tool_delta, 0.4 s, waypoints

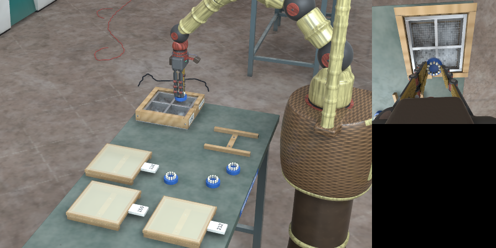R -24 1239 2392, 1 100 0, 33 0 94, 39. Camera 1372, 0 51 86, 100 0 0

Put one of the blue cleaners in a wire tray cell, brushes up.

R597466512500501500492
